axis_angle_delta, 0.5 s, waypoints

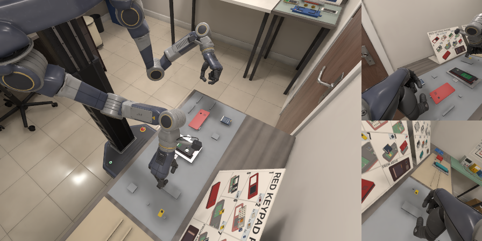R 522 -141 69, 16 2 -99, 6 -100 -1, 15, tips 17 25 106, 17 67 107, 7 43 74, -10 40 66, -22 40 59. L 411 296 137, 8 -52 -85, -96 19 -21, 6, tips 18 -32 106, 18 -62 108, 6 -43 74, -10 -40 66, -21 -39 59. Base. Camera 685 -276 736, -34 45 -82, 81 58 -2

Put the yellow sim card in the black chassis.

right position: 3.6 -9.8 -3.9; rotation: 0.06 -0.98 0.19 7.4; gripper: 1.5; thumb: 0.0 0.1 0.0; index: -0.1 0.1 0.0; middle: -0.1 0.0 0.0; ring: 0.0 0.0 0.0; little: 0.0 0.0 0.0
left position: 0.0 0.0 0.0; gripper: 0.6; index: 0.0 0.1 0.0; middle: 0.0 0.0 0.0; little: 0.0 0.0 0.0
base: 0.0 0.0 0.0
